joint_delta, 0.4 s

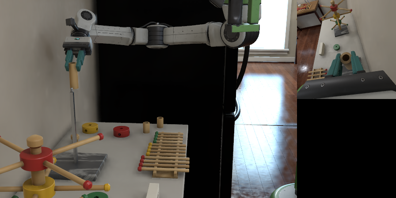R joints 55 82 -79 71 -57 69 -62, 938 -28 373, 27 75 -61, 94 -34 0, 28. Torso joints 453. Base. Camera 1017 1441 671, -22 -93 -28, -97 23 -1

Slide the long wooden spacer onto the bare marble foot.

R465507501490499483523472 B500500500
